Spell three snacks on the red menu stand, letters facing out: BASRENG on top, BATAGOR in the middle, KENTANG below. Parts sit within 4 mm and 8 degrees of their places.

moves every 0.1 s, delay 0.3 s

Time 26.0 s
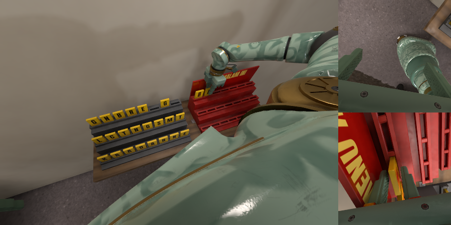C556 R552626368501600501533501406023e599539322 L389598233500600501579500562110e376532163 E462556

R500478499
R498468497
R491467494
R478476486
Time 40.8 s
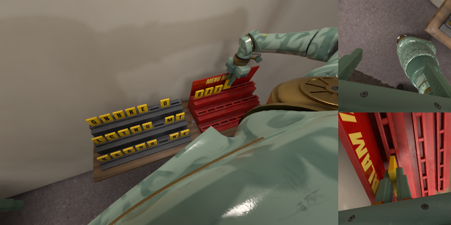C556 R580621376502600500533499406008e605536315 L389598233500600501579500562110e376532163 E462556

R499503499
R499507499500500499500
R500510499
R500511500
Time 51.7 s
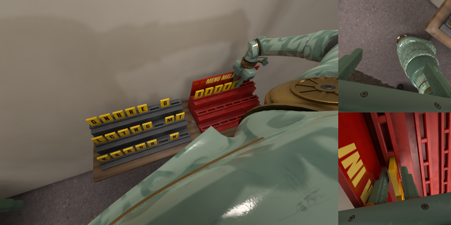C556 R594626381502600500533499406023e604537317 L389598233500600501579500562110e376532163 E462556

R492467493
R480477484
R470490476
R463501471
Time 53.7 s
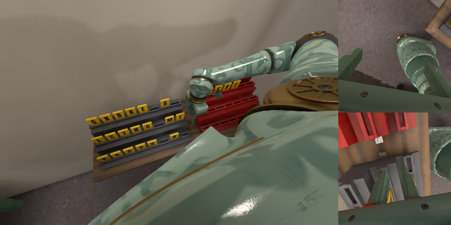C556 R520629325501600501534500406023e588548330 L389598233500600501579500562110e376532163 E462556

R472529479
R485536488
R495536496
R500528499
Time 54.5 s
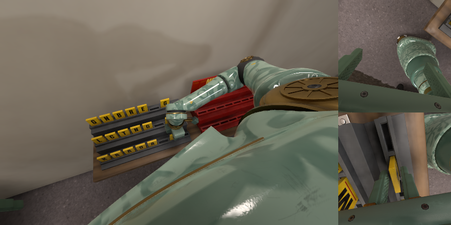C556 R504651312500600501534501406023e566567335 L389598233500600501579500562110e376532163 E462556

R501500500500500500477
hold
hold
hold
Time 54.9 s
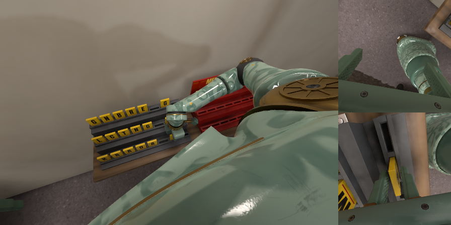C556 R504652312500600501534501406021e566568335 L389598233500600501579500562110e376532163 E462556

R500499500
R500497500
R500495500
R501489500
R501482499
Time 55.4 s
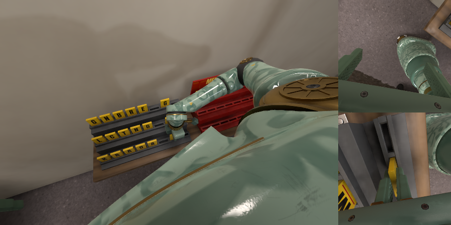C556 R504651312500600501534501406008e566567335 L389598233500600501579500562110e376532163 E462556

R501472497
R502463494
R507464491
R514472490
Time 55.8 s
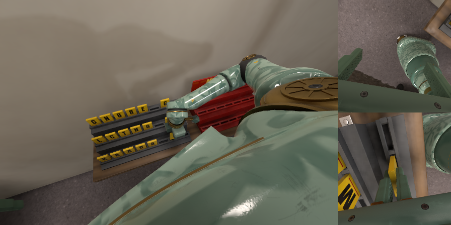C556 R504643311500600501534501406008e568564336 L389598233500600501579500562110e376532163 E462556

R525479500
R535484515
R541487525
R543488530
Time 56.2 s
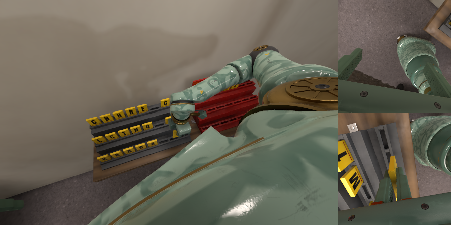C556 R510630309500600501534501406008e575556336 L389598233500600501579500562110e376532163 E462556

R544488532
R544489532
R544489532
R544489532
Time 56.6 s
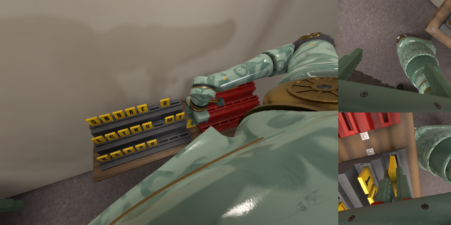C556 R529625322500600500534500406008e596543324 L389598233500600501579500562110e376532163 E462556

R544489533
R544489532e517487474
R543489532e513491478
R544489532e510492482
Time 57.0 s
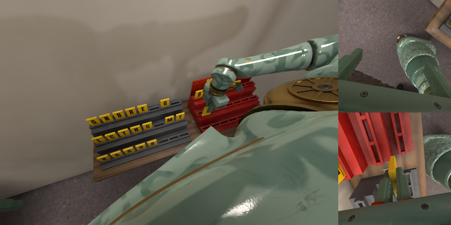C556 R549620336500600500533500406008e609533311 L389598233500600501579500562110e376532163 E462556

R544489532e507493486
R544488532e504495491
R544488532e503497494
R543489532
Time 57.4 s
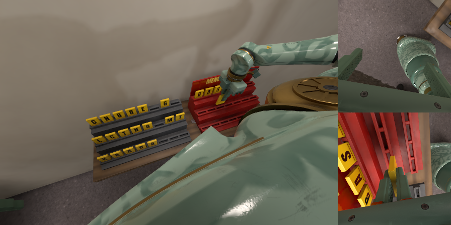C556 R568615350500600500533500406008e613529302 L389598233500600501579500562110e376532163 E462556

R544490531501500499500
R544489532
R543490532
R542491533
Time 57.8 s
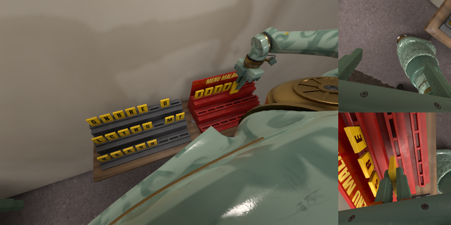C556 R588611364501600500533500406008e613528302 L389598233500600501579500562110e376532163 E462556

R534498532
R523507529
R510520523
R501531516
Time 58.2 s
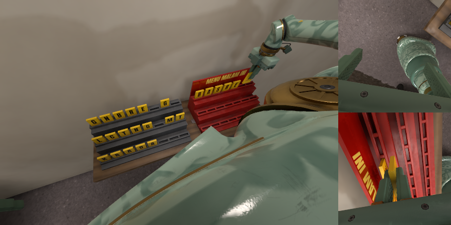C556 R606607378501600499533499406008e610531309 L389598233500600501579500562110e376532163 E462556

R497531508
R498525502
R499514500
hold
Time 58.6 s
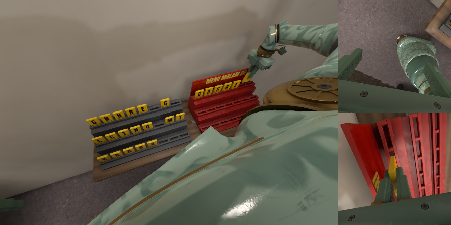C556 R608618385502600500533499406008e604537317 L389598233500600501579500562110e376532163 E462556

hold
hold
R499504499
R499507499500500501500
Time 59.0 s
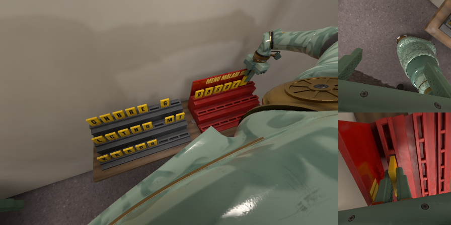C556 R608622385502600500533499406008e603538319 L389598233500600501579500562110e376532163 E462556

R499510500
R500510500
R499509500
R499506500
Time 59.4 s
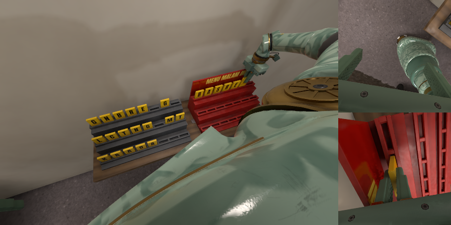C556 R608624385501600500533500406008e602538319 L389598233500600501579500562110e376532163 E462556

hold
hold
R500500500
hold
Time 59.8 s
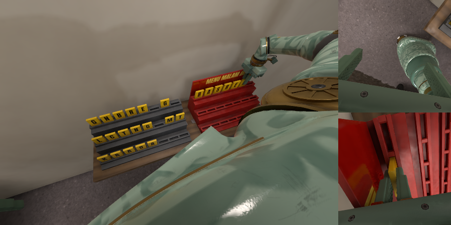C556 R608627385501600500533500406008e601540320 L389598233500600501579500562110e376532163 E462556

hold
hold
R500500500500500500515
hold
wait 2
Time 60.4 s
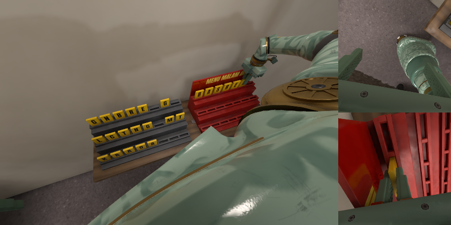C556 R608627385501600500533499406008e601540320 L389598233500600501579500562110e376532163 E462556

R500496499
R500489499
R499479499
R497469499
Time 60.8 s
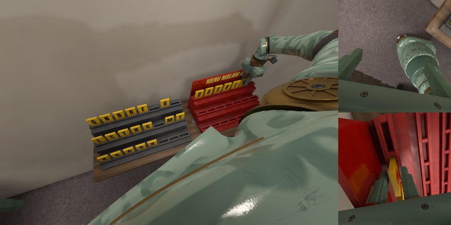C556 R608627385501600500533499406023e601540320 L389598233500600501579500562110e376532163 E462556

R492465496
R478471492
R466480488
R457490486500500499500
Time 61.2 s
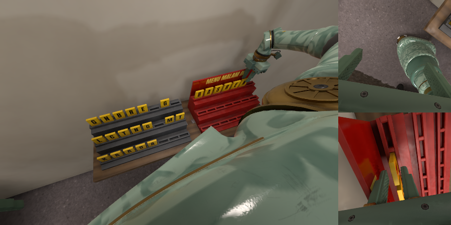C556 R607616385501600500533500406023e605535316 L389598233500600501579500562110e376532163 E462556

R452497484500500498500
R451499483
R451500483500500499500
R451500483500500498500
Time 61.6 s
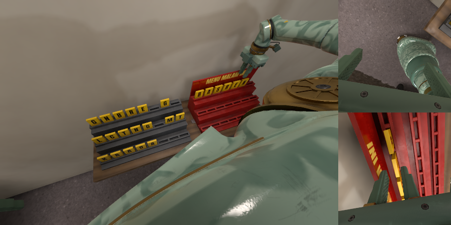C556 R591609380503600501533500406023e607532312 L389598233500600501579500562110e376532163 E462556

R451500484
R451500484500500499500
R451500484500500499500
R451500483501499498500
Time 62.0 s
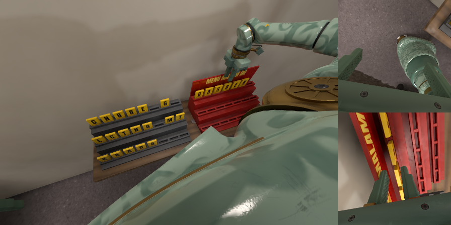C556 R572609374505600502533500406023e606533314 L389598233500600501579500562110e376532163 E462556

R451499484
R451499484500500499500
R451500484500500498500e473512523
R452500484
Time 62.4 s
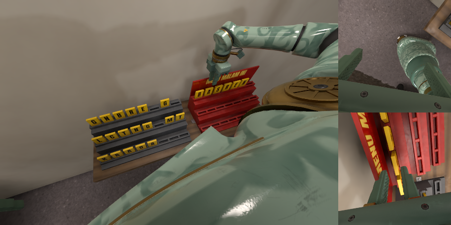C556 R547609366508600503534500406023e598539323 L389598233500600501579500562110e376532163 E462556

R452499484501500499500
R452500483501500498500
R451500483
R451501483500500499500
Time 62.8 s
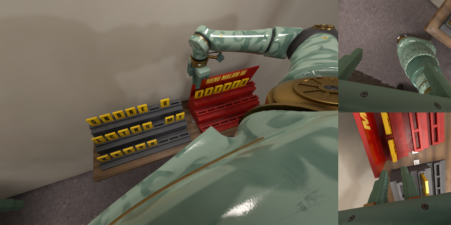C556 R525609359510599504534500406023e585544333 L389598233500600501579500562110e376532163 E462556

R454505484500500499500
R460513487
R471523490
R485532494
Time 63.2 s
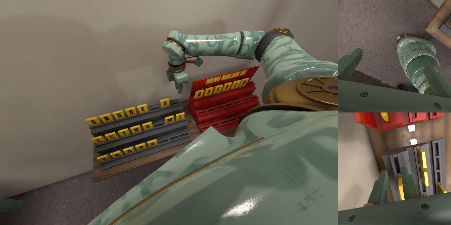C556 R503609352513599505534501406023e566550341 L389598233500600501579500562110e376532163 E462556

R496533498
R500526500
R501516500
R500507500
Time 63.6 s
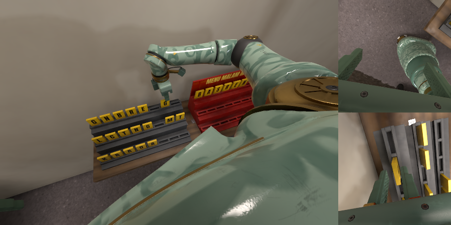C556 R493618348514599505534500406023e558555341 L389598233500600501579500562110e376532163 E462556

R500501500
hold
hold
R500500500500500500477
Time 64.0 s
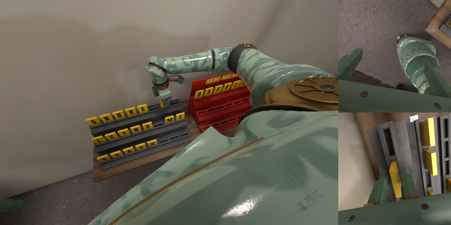C556 R493626348513599506534501406023e557559340 L389598233500600501579500562110e376532163 E462556

hold
hold
hold
R500499500
R501496499
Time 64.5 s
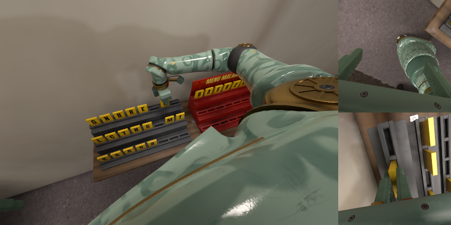C556 R493627348513599505534501406008e557559341 L389598233500600501579500562110e376532163 E462556

R501492499
R501487499
R501479499
R501468497
R503463494
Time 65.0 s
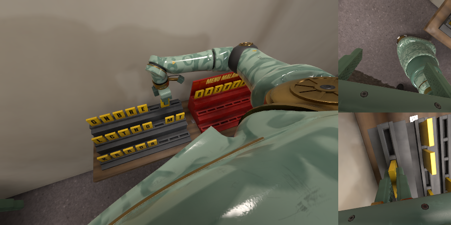C556 R493624348513599506534501406008e558557341 L389598233500600501579500562110e376532163 E462556

R509466490
R519474491
R532484499
R543493508
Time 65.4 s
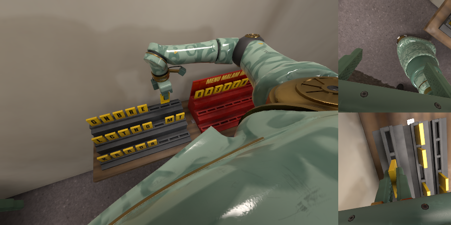C556 R494611346513599506534501406008e561550342 L389598233500600501579500562110e376532163 E462556

R549497514
R551499517500500499500
R551500517
R550500517
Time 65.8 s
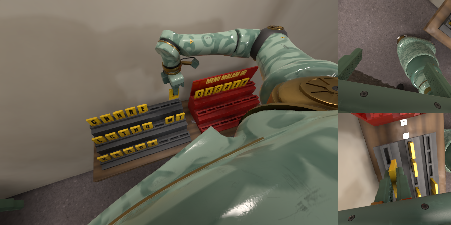C556 R509605347513599505534501406008e577545337 L389598233500600501579500562110e376532163 E462556

R551500517
R551500516
R551500516
R551499517
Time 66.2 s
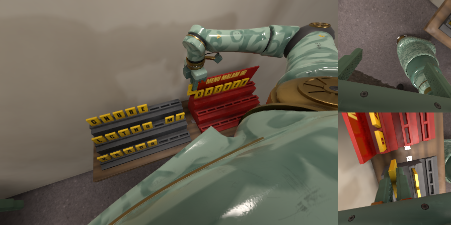C556 R531605355513599505534500406008e594540327 L389598233500600501579500562110e376532163 E462556

R551499517
R551500517
R551500516
R551499516
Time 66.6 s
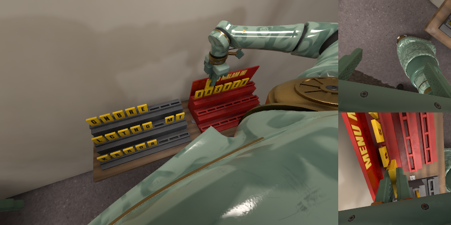C556 R554605362513599504534500406008e605534316 L389598233500600501579500562110e376532163 E462556

R551499517
R550500517
R550500517
R551499517
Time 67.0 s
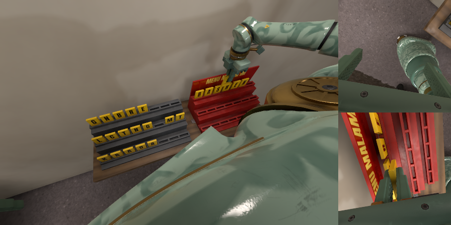C556 R577605369513599504534499406008e610530309 L389598233500600501579500562110e376532163 E462556

R551499517
R550500517e498506505
R549501518
R543505519501500500500
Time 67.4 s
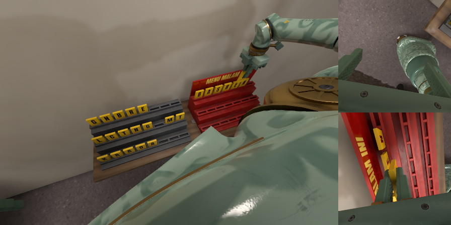C556 R597605376514599504534499406008e611529307 L389598233500600501579500562110e376532163 E462556

R531511520
R517518519
R504528516
R497533510
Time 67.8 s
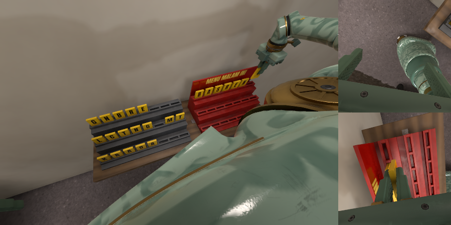C556 R618606383513599504533499406008e608532311 L389598233500600501579500562110e376532163 E462556

R497527505500501500500
R499517501
R499508499500500500500
R499502500
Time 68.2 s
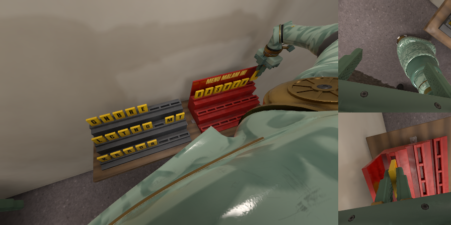C556 R623618390514599504533499406008e600540321 L389598233500600501579500562110e376532163 E462556

hold
hold
hold
hold
